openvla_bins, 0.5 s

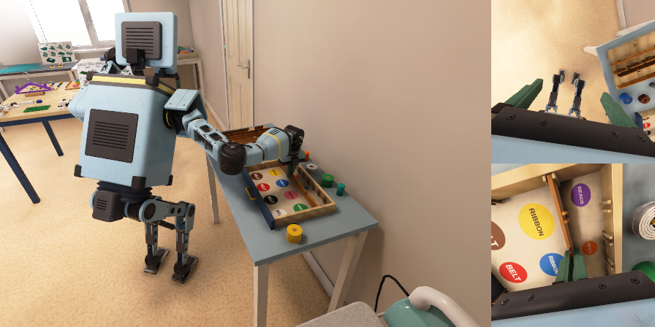R 208 53 1196, 2 84 54, 95 -18 24, 5. L -424 -409 1416, 2 84 54, 95 15 -27, 110. Base. Camera 720, -2 -84 -54

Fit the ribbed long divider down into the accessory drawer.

128 132 131 128 128 128 0 128 128 128 128 128 128 255 128 128 128
